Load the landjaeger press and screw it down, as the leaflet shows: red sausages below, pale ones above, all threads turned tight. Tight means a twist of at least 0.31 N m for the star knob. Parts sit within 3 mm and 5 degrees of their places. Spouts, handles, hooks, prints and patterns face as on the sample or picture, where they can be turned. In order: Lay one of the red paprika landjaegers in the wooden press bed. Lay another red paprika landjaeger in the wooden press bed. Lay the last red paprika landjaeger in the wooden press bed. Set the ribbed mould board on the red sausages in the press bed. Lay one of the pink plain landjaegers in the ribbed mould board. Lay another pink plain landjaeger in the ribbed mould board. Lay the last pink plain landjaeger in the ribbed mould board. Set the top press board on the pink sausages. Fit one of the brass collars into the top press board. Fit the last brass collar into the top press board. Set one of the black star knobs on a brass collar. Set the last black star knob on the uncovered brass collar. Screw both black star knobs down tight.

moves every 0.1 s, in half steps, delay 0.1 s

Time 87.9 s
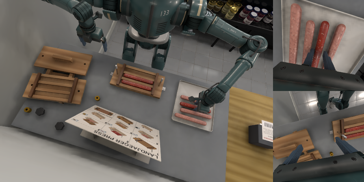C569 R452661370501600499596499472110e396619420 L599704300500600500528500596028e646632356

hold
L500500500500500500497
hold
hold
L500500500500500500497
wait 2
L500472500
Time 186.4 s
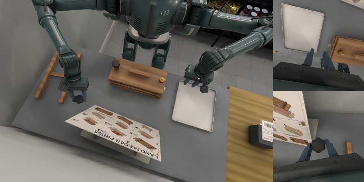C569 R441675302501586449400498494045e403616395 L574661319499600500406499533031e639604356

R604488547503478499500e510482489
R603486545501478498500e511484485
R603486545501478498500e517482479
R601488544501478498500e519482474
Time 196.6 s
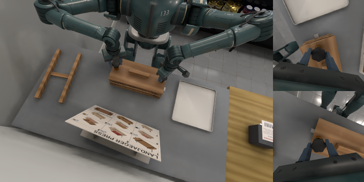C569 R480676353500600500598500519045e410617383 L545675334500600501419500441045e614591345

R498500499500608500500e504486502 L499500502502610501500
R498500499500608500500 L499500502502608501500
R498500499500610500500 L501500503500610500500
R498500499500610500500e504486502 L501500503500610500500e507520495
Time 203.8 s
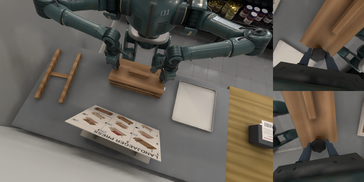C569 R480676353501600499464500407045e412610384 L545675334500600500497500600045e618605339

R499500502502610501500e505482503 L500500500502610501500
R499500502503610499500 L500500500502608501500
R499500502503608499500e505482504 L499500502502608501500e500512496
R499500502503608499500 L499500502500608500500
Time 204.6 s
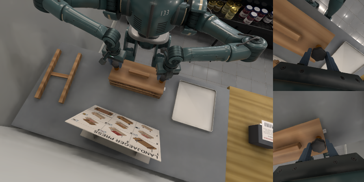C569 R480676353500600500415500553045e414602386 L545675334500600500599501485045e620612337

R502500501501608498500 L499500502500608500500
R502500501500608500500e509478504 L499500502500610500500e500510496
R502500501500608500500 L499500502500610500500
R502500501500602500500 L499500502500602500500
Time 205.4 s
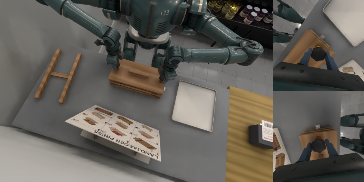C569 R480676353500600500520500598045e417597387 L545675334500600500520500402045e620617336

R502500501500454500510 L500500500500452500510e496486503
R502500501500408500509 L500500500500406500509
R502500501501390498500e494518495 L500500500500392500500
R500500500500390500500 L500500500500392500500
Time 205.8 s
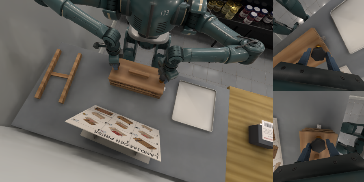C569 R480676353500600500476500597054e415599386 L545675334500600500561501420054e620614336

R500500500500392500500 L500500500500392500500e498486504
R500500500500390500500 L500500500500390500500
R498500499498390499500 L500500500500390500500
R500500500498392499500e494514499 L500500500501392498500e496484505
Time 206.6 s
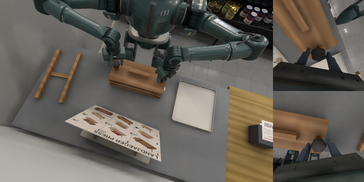C569 R480676353500600500403500477054e413607385 L545675334500600501581500559054e620610338

R500500500498390499500 L499498502500392500500
R500502500500392500500e496512500 L500500500500392500500e495480506
R498500499500392500500 L500500500498392499500
R500500500500392500500 L502500501501392498500
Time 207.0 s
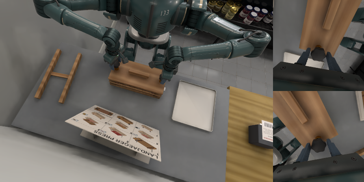C569 R480676353500600500451500413054e412610384 L545675334499600501511499599054e619605339

R500500500500392500500e497512496 L500500500500392500500
R500500500500392500500 L499500497498390499500
R500500500500392500500 L500500500500392500500e489476508
R500500500500392500500 L500500500500392500500
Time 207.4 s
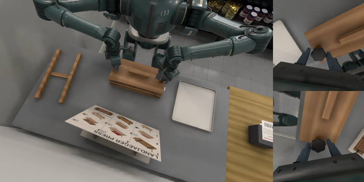C569 R480676353500600500531500405054e411613383 L545675334500600501434500575054e618602340

R500500500500392500500e498508499 L500500500500392500500
R500500500500392500500 L500500500500392500500
R500500500500390500500 L500498500501390498500e489474510
R498500499500392500500 L500498500501392498500
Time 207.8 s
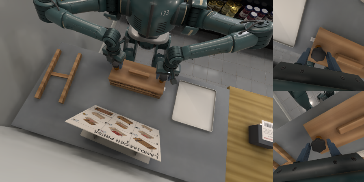C569 R480676353500600500591500459054e411615383 L545675334499600501400499502054e616597342

R500500500500392500500e499508497 L500500500498392499500
R500500500500392500500 L502500501498392499500
R500500500500390500500 L502500501500390500500
R500500500500398500493e498508499 L500500500500400500493e484472515
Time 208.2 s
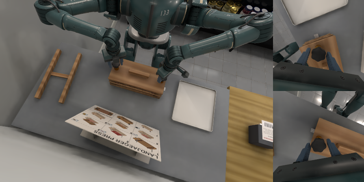C569 R480676353500600500592500539054e410618382 L545675334500600500431500428054e614591345

R500500500500438500500 L500500500500440500500
R500500500500488500493 L500500500500488500500
R500500500500546500493 L500500500500544500493
R500500500500588500500 L500500500500588500500
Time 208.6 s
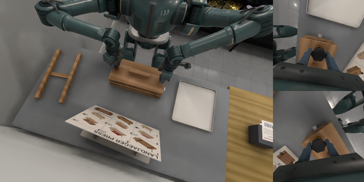C569 R480676353500600500568500573046e410619382 L545675334500600500465500406046e612588346

R500500500500606500500e504486502 L499500502502606501500
R498500499500610500500 L499500502502610501500
R498500499500608500493 L499500502500608500493
R498500499500608500500e504486502 L499500502500608500500e507520490
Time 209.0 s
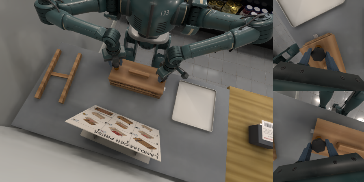C569 R480676353500600500599500512045e410617383 L545675334500600501413500450045e615593343

R498500499500608500500 L499500502500608500500
R498500499500610500500 L501500503502610501500
R498500499500610500500e503486504 L501500503502610501500
R498500499502608501500 L501500503502608501500
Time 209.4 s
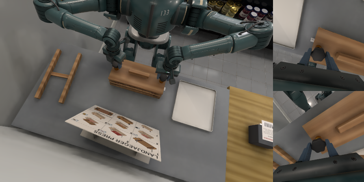C569 R480676353501600500576500436045e411615383 L545675334500600500404500530045e617599341

R498500499502608501500 L501500503502608501500e507518495
R498500499502610501500 L501500503502610501500
R498500499502610501500e504484502 L501500503502610501500
R498500499502608501500 L502500501502608501500
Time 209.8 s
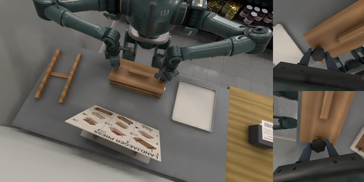C569 R480676353501600500504500400045e411612384 L545675334500600500458500591045e618603340

R497500501502608501500 L502500501502608501500e504514497
R499500502502608501500 L502500501502608501500
R499500502503610499500e505482504 L502500501501608498500
R499500502503608499500 L502500501501608498500
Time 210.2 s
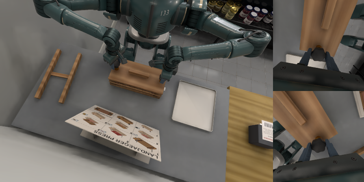C569 R480676353500600499429500429045e412609384 L545675334499600500538500592045e619607339

R499500502503608499500 L500500500501608498500
R499500502503608499500e505484503 L500500500503608499500e502514496
R499500502503610499500 L500500500502610501500
R502500501501610498500 L501500498500610500500
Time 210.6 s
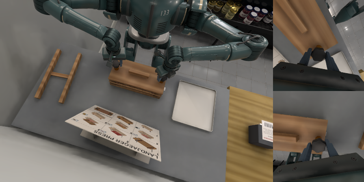C569 R480676353500600500400500504045e413605385 L545675334499600501594500535045e620610337

R502500501500608500500e506482505 L500500500500610500500e500510496
R502500501500608500500 L498500499500608500500
R502500501500608500500 L498500499500608500500
R502500501501608498500e509480504 L498500499500608500500e500510496
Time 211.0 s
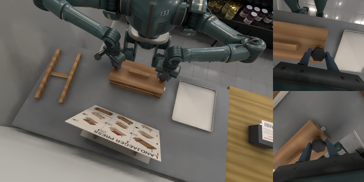C569 R480676353500600500436500577045e415602386 L545675334500600501589500454045e620614337

R502500501501608498500 L498500499499608502500
R502500501500600500500 L498500499501602503500
R502500501500562500500 L497500501502564501500
R502500501500522500500
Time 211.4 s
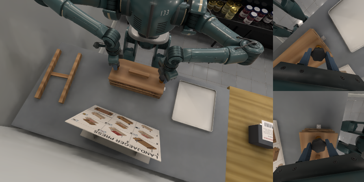C569 R480676353500600500511500599045e416598387 L545676334500600501529500404045e620617336

L497500501
hold
R502500501500492500510 L497500501501492503510
R502500501500454500509 L497500501499454502509e503488504
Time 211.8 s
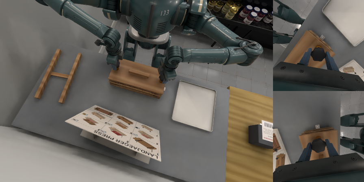C569 R480677353500600500521500598045e416597387 L545676334501600501519500402045e620617336

R500500500500412500500 L500500500500412500500
R500500500500394500500e491518496 L500500500502394501500
R500500500500390500500 L500502500502390501500
R500500500500390500500 L500500500500390500500e498486504
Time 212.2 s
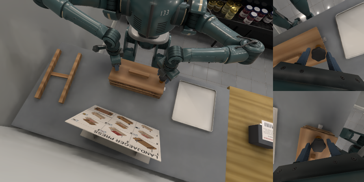C569 R480676353500600500467500594054e415600386 L545676334500600501567501426054e620615336

R498500499500392500500e492516498 L500500500501392498500
R498500499498392499500 L500500500501394498500
R500500500500390500500 L500500500500390500500e500484504
R500500500500392500500 L500500500498392499500
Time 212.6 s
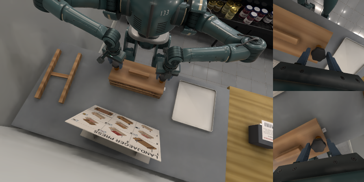C569 R480677353500600500408500539054e413604385 L545676334500600501600500500054e620612337

R501500498500392500500e495512497 L499500502498392499500
R500502500500392500500 L499500502500392500500
R500500500500392500500 L500500500500392500500e497482505
R500500500501392498500 L501500498500392500500
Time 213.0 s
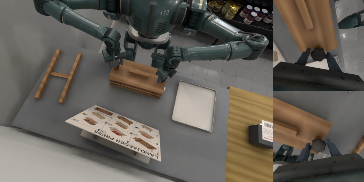C569 R480677353500600500409500458054e413608384 L545676334500600501568499574054e619609338

R500500500501392498500e496512498 L500498500500392500500
R500500500498392499500 L500498500500390500500
R500500500498392499500 L500500500500390500500e494476508
R500500500500392500500 L500500500498392499500
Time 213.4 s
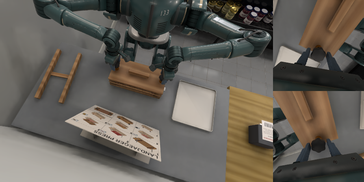C569 R480677353500600500469500405054e411611384 L545676334500600501491499600054e619606339

R500500500500392500500e499508497 L500500500501394498500
R500500500500390500500 L500500500500392500500
R500500500500392500500 L500500500498392499500
R500500500500392500500e498510499 L500500500500392500500e491478509
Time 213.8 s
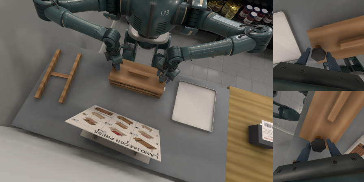C569 R480677353500600500550500413054e411613383 L545676334500600501421499561054e617601340

R498500499500392500500 L500500500500392500500
R500500500500390500500 L500500500501390498500
R500500500500390500500e498510499 L500500500501390498500e489474508
R500500500500392500500 L501500498498390499500
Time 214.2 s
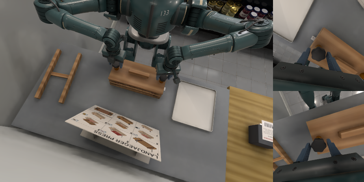C569 R480677353500600500597500477054e410617383 L545676334500600501401500483054e616596342

R500500500500392500500 L502500501498392499500
R500500500500392500500e498508499 L500500500500392500500e487472514
R500500500500400500493 L500500500500400500493
R500500500500438500500 L500500500500438500500
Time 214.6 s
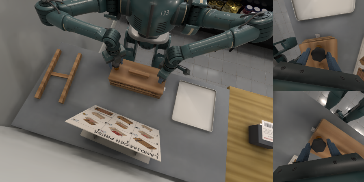C569 R480677353500600500582500557054e410619382 L545676334500600501446500416054e613590345

R500500500500488500493 L500500500500488500493
R500500500500544500500 L500500500500544500500
R500500500500588500493e501488503 L500500500500588500493
R500500500500606500500 L500500500500606500500
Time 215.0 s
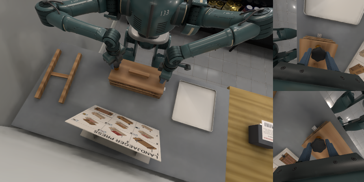C569 R480677353500600500575500566045e410619382 L545676334500600500457500410045e613589345

R498500499500608500493 L500500500502610501493
R498500499500608500500e500488504 L500500500502610501500
R498500499500610500500 L500500500500608500500
R498500499500610500500 L500500500500608500500e508518493
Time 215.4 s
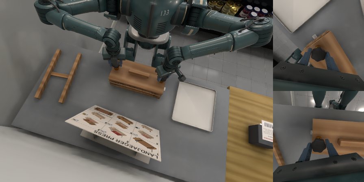C569 R480677353500600500600500492045e410617383 L545676334500600501405500470045e616596342

R498500499500608500500 L500500500500608500500
R498500499500608500500e503484504 L500500500500608500500
R498500499500610500500 L500500500500610500500
R498500499502610501500 L500500500502610501500
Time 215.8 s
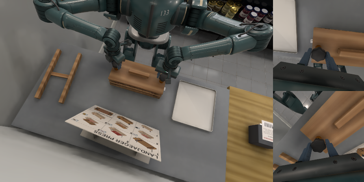C569 R480677353501600500561500421045e411614383 L545676334500600501413500549045e617600340

R498500499502608501500e504486502 L500500500502608501500e506516496
R498500499502608501500 L500500500502608501500
R498500499502608501500 L500500500502608501500
R497500501502608501500e504484500 L500500500502608501500e506516496
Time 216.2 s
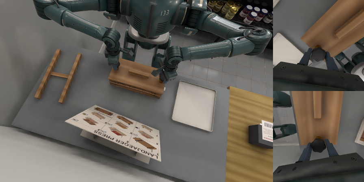C569 R480677353501600499483500402045e411611384 L545676334500600500478500598045e618604339

R499500502502606501500 L500500500502604501500
R501500498498478499500 L500500500500478500500
hold
hold
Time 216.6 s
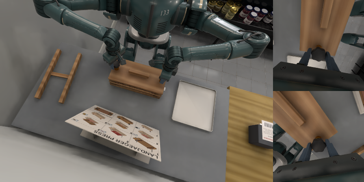C569 R480677353500600500442500419045e412610384 L545676334500600500521500598046e619607338

hold
R500500500500498500500
R501500498500508500500 L500500500500508500493
R501500498500542500500 L500500500500540500500
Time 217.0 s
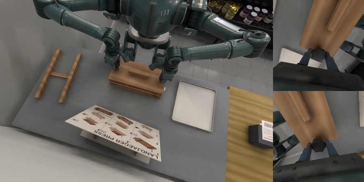C569 R480677353501600500453500411045e411611384 L545676334500600500508500600045e619606338

R501500498500568500500 L500500500500568500500
R501500498500548500500 L500500500500550500500
R500500500500520500500 L500500500500520500500
hold
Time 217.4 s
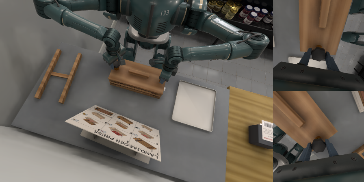C569 R480677353500600499428500430045e412610384 L545676334500600500539500592045e619608338

hold
hold
hold
L500500500500520500500
L500500500500534500500e497498501
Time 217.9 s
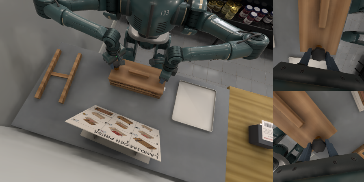C569 R480677353501600499427500431045e412610384 L545676334500600500541500591045e619608338

Re501492503 L500500500500526500500
hold
hold
R500500500500502500515 L500500500500504500515
